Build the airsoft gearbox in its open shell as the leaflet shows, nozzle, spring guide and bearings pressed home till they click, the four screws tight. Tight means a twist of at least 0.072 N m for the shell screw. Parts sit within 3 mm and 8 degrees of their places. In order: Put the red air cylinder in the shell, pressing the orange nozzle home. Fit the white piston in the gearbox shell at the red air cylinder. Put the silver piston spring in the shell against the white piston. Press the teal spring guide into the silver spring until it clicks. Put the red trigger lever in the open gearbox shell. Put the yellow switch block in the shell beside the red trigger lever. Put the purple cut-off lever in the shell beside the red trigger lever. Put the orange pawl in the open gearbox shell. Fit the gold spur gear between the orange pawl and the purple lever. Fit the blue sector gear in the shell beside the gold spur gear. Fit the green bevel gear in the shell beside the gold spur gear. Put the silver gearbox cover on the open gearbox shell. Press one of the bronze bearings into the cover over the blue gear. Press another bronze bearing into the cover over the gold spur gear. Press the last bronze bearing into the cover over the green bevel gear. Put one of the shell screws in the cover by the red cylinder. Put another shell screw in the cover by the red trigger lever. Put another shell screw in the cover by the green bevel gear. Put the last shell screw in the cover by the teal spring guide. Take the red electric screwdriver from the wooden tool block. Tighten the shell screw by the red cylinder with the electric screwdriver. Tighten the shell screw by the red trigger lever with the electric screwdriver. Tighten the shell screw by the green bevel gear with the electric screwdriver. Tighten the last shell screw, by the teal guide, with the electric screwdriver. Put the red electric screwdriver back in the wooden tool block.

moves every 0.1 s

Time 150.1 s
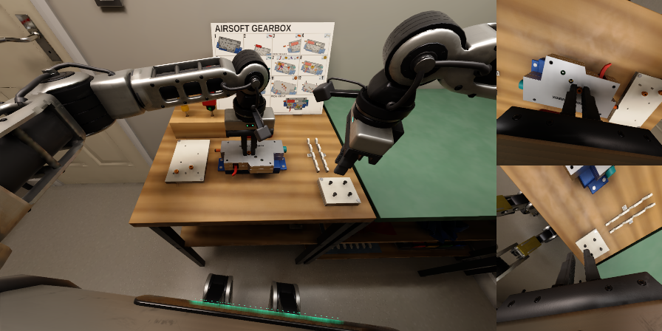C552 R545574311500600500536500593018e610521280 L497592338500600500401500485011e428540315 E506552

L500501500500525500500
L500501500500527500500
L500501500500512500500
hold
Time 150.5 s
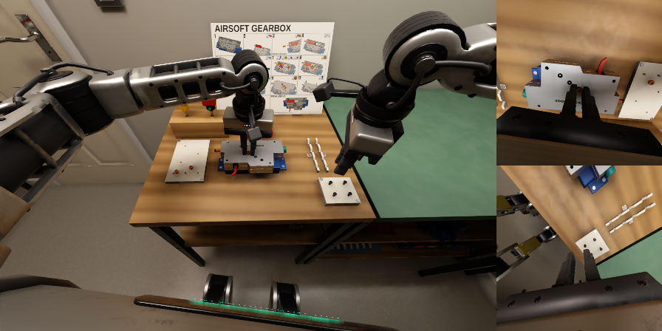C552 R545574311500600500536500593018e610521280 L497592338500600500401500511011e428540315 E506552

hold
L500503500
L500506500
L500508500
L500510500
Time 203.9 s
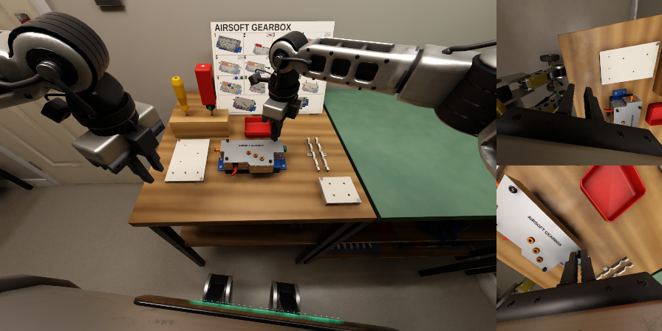C552 R516589350500600500547500588008e571528304 L449573305500600500536500593019e380529285 E506552

R500508500
R500506500
R500504500
hold
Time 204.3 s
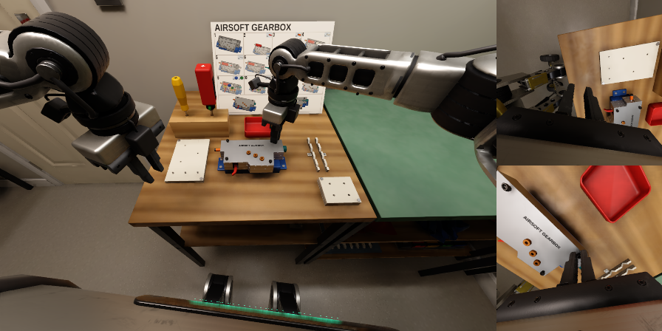C552 R516592350500600500547500588008e571530304 L449573305500600500536500593019e380529285 E506552

R500501500
hold
hold
R499500500500500500510
R499500500500500500508
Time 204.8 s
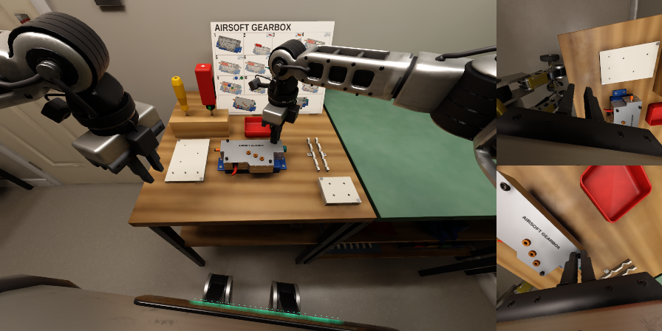C552 R516592350500600500547500588018e571530304 L449573305500600500536500593019e380529285 E506552

hold
hold
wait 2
R502490499 L500490501500503500500
R505481494 L501478504500507500500
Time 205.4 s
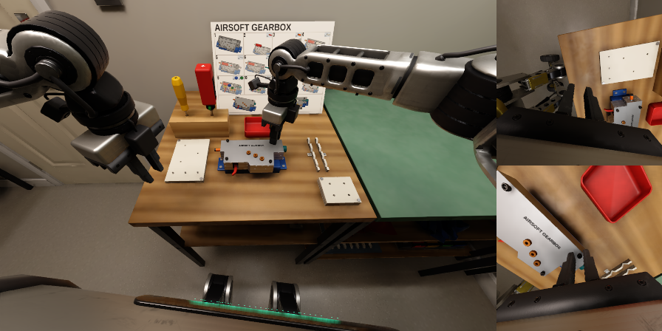C552 R516591349500600500547500588016e572529304 L449572305500600500538500593019e380528285 E506552

R517483477 L504465515500513500500
R530492458e547490482 L507458529500518500540e517482520
R539498448e555492474 L511460543500521500540e522477524
R541499445 L513467552500522500533e526475525
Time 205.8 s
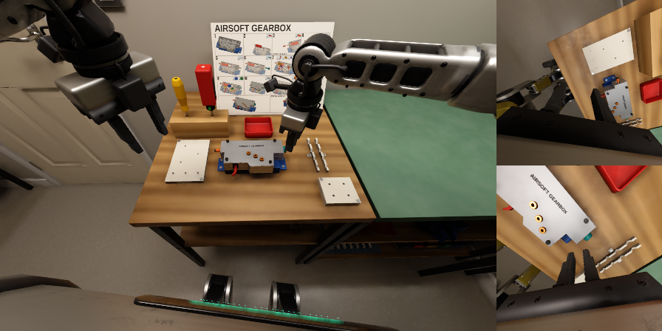C552 R527586335500600501547499588016e588525298 L451556317500600500558500581060e386522292 E506552

R540501445 L513474558500523500500e530472524
R537500448 L514478561501523500500e533473523
R529500459 L515483562501524500500e537474522
R519500473 L514487563501526500500e541480522
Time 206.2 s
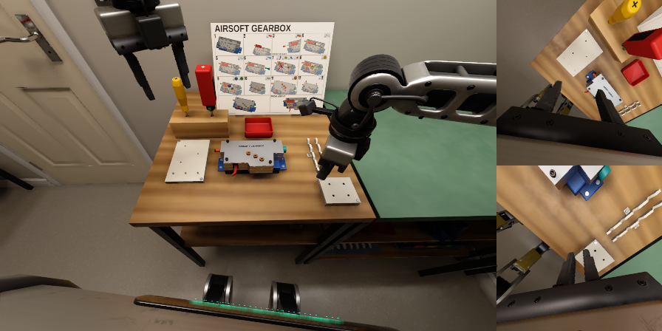C552 R542586314500600501547499588016e607525283 L457547342500600499582500557064e400511302 E506552

R510501487 L514492564501527500500
L514497562502526500500
L512501552502523501500
L509503542501519501500
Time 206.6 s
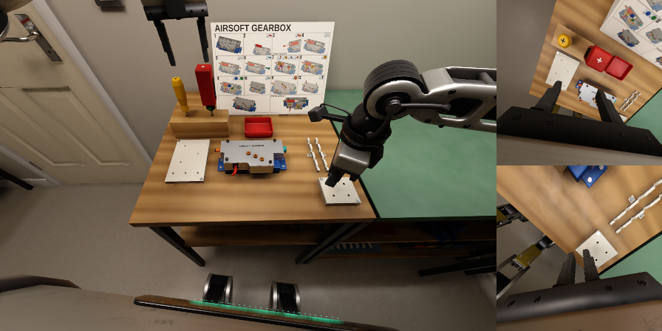C552 R545586311500600500547500588016e609525280 L463544366500600499597500523064e420508311 E506552

R500500499 L508505538501517500500
L506510531501513500500
L504517519501508501500
L501517509501504501500
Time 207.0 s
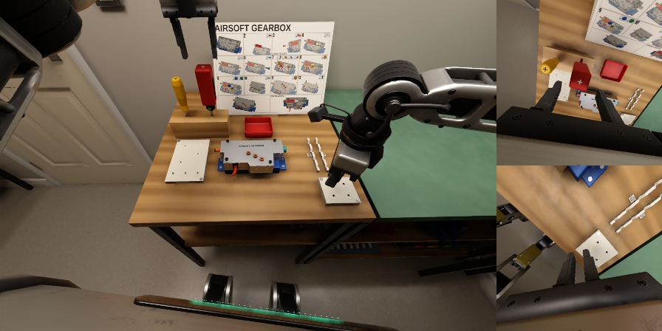C552 R545586311500600500547500588016e609525280 L465547379500600499600500504064e436509315 E506552

hold
hold
L500500500
hold
hold
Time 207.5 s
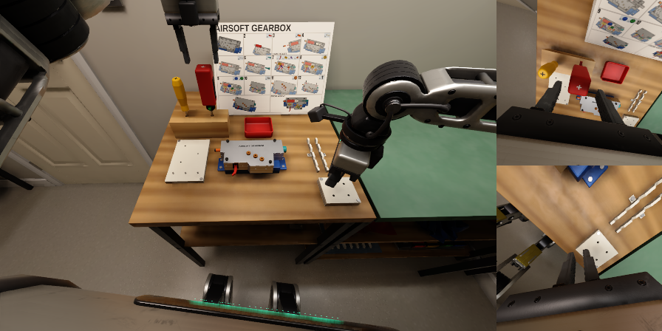C552 R545586311500600500547500588016e609525280 L465550379500600500600500502064e436510315 E506552

L500508500
L500516500
L500524500
L500527500
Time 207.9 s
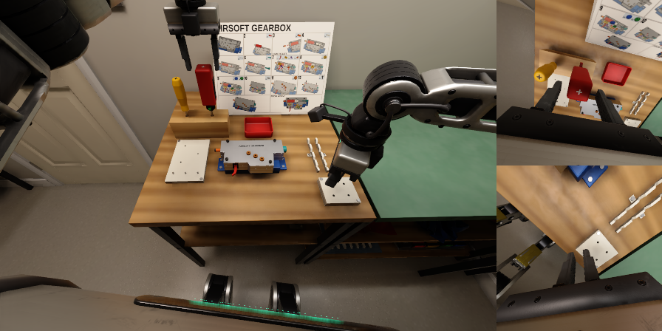C552 R545586311500600500547500588016e610525280 L465555379500600500600500502064e434513316 E506552

L500529500
L500529500
L501525500
L500518500
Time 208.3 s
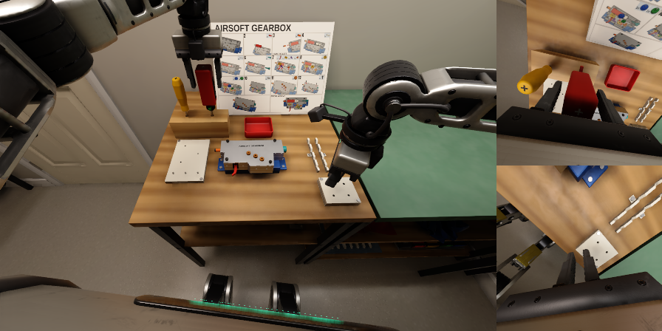C552 R545586311500600500547500588016e610525280 L466567379500600500600500502064e431519316 E506552

L500510500
hold
hold
L500500500500500500460
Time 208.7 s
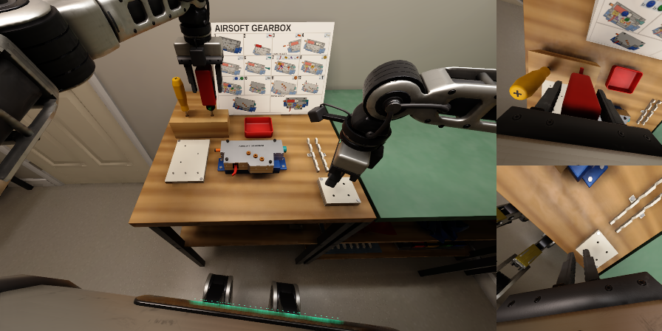C552 R545586311500600500547500588016e609525280 L466570379500600500600500502064e431520316 E506552

L500500500500500500460
L500500500500500500460
L500500500500500500490
L500500500500500500490
L500500500500500500490
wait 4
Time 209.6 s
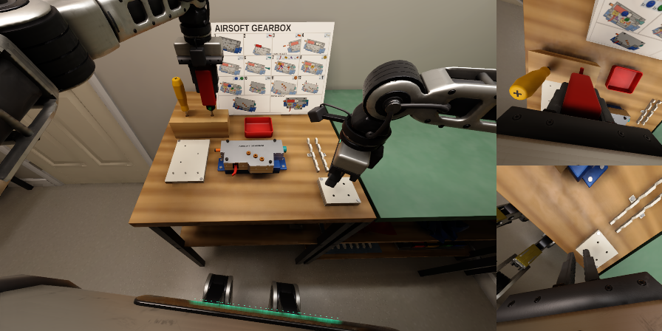C552 R545586311500600500547500588016e609525280 L466570379500600500600500502042e431520316 E506552

L500492500
L500481500
L500464500
L501451498
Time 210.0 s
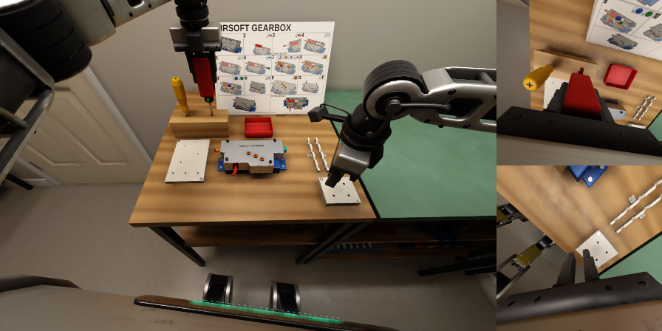C552 R545586311500600500547500588016e610525280 L465560379500600500600500503042e432517316 E506552

L506451488
L512462476
L517481464
L522497456
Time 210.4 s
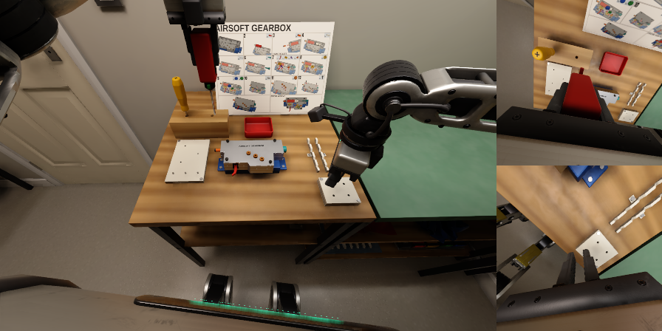C552 R545586311500600500547500588016e610525280 L471547368499600501600501502042e429509314 E506552

L524506452
L523507452e483501496
L518506462e488499496
L512506475
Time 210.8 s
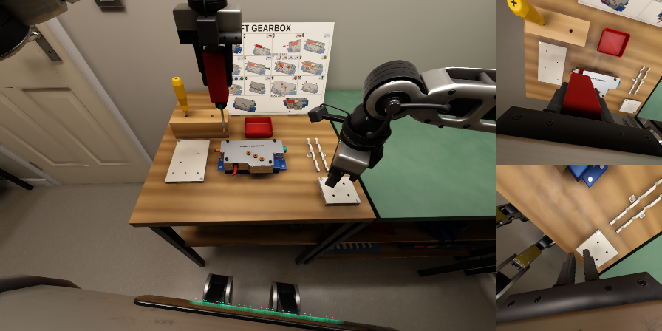C552 R545586311500600500547500588016e610525280 L480550351500600501600500502042e421510312 E506552

L506505488
L502502496
L500499499500499500500
hold
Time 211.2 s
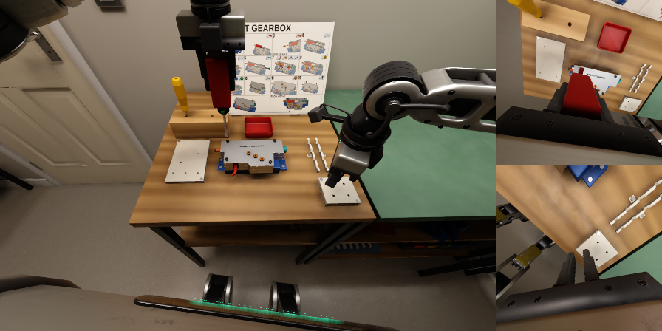C552 R545586311500600500547500588016e610525280 L481551349500600500600500503042e420510312 E506552

L500499500
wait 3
L500502501
L501504502
L501505502
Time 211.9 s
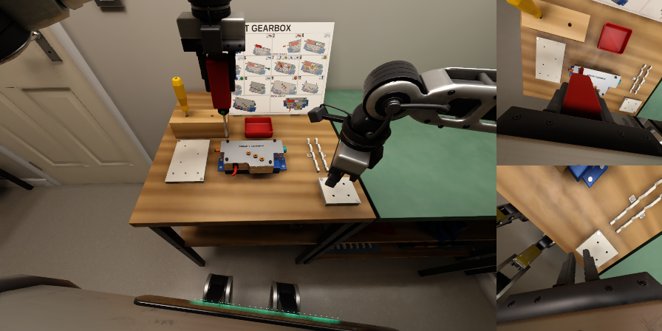C552 R545586311500600500547500588016e610525280 L481552349500600500600500503042e421511312 E506552

L500504500
L500504499
L500504500
hold
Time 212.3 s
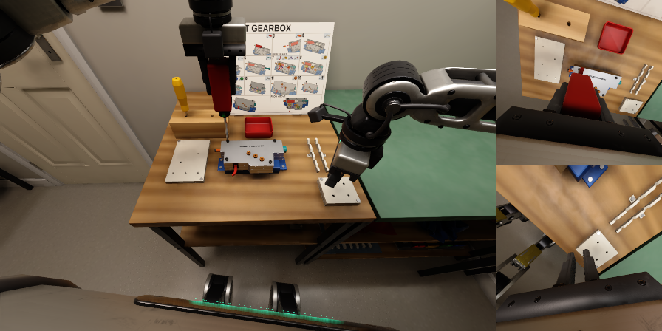C552 R545586311500600500547500588016e610525280 L481554349500600500600500503042e420512313 E506552

hold
hold
L500505500
L500508500
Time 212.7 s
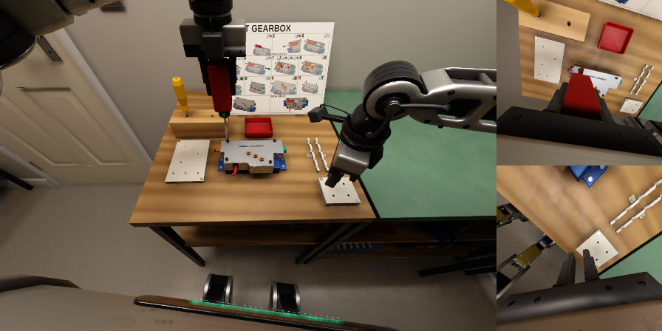C552 R545586311500600500547500588016e609525280 L481554350500600500600500503042e420512313 E506552

L500509501
hold
L500510501
hold
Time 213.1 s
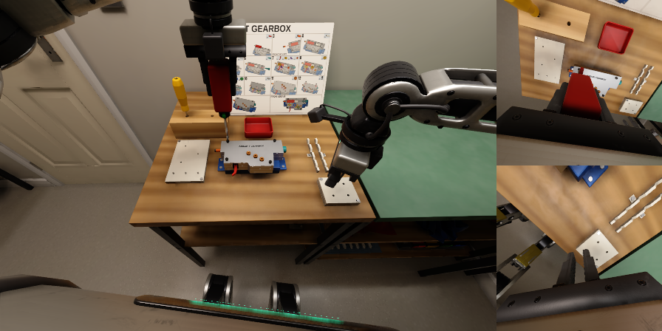C552 R545586311500600500547500588016e609525281 L481554350499600500600500503042e420512313 E506552

hold
hold
hold
L500510501
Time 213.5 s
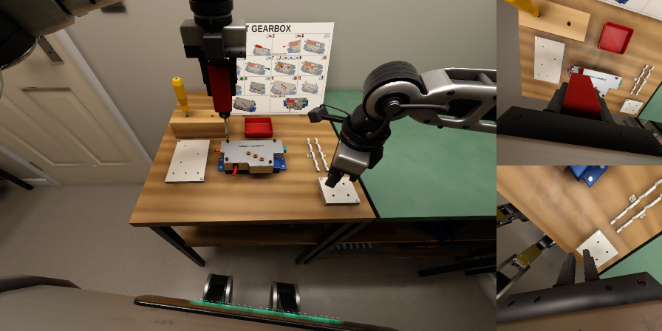C552 R545586311500600500547500588016e609525281 L481555350499600500600501503042e420512313 E506552

hold
L499510501
hold
L500510501
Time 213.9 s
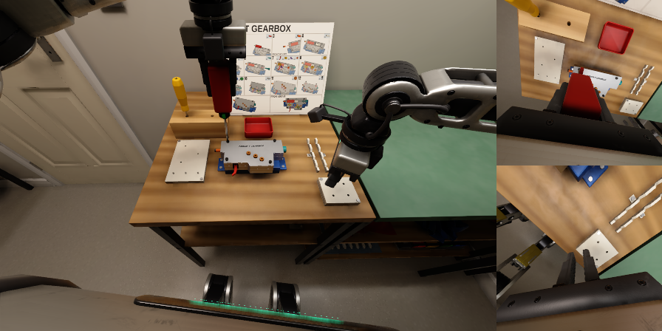C552 R545586311500600500547500588016e609525281 L481555350500600500600500503042e420512313 E506552

L500510501
hold
hold
L500510501
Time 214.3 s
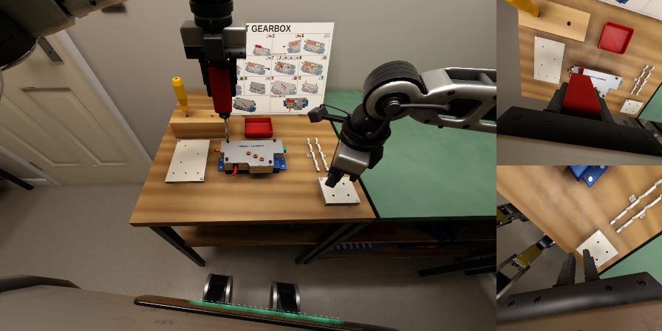C552 R545586311500600500547500588016e609525281 L481555350499600500600501503042e420512313 E506552

hold
L499511501
hold
hold
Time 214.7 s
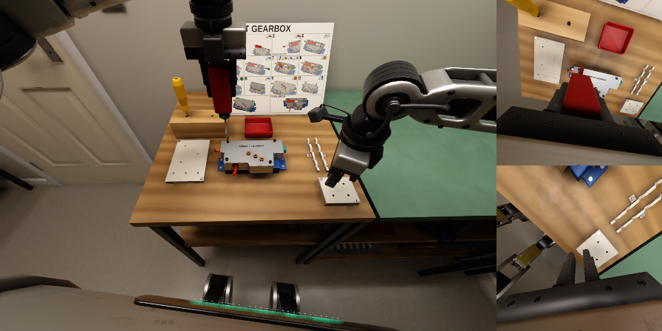C552 R545586311500600500547500588016e609525281 L481555350500600500600500503042e420512313 E506552

hold
hold
hold
L500510501
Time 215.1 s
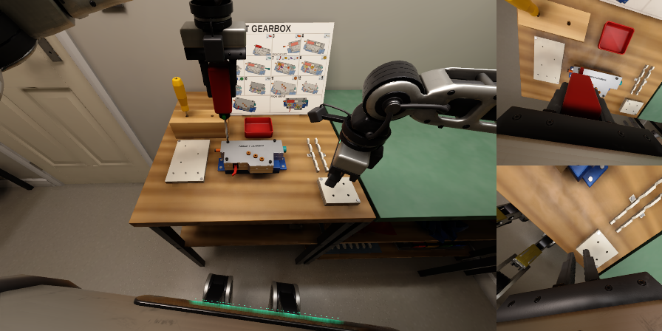C552 R545586311500600500547500588016e609525281 L481555350499600500600501504042e420512313 E506552

hold
hold
hold
hold
hold
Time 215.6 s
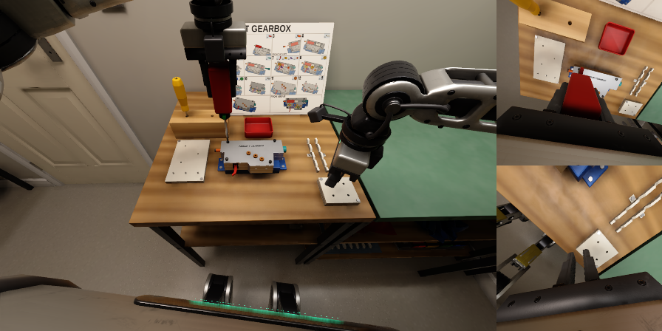C552 R545586311500600500547500588016e609525281 L481555350499600500600501505042e420512313 E506552

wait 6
L500507501500501500500
L500504501500500500500
L500501501500498499500
L500499501500497499500
